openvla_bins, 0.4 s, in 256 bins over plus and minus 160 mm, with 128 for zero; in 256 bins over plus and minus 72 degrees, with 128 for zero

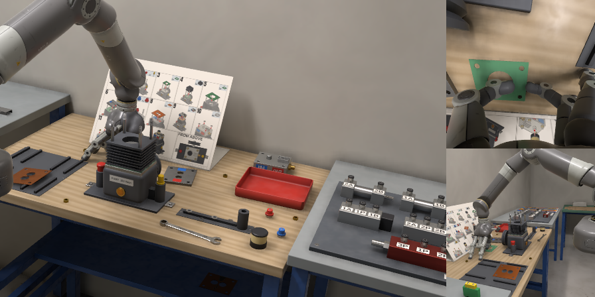R -302 43 1917, -10 91 39, -96 -20 21, 19, tips 0 -23 158, 30 115 165, 0 19 160, -30 115 165. Base. Camera 1596, 9 -92 -39

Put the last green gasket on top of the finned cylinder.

132 83 107 128 128 128 6 128 128 128 128 124 131 128 128 128 128 122 131 128 128 128
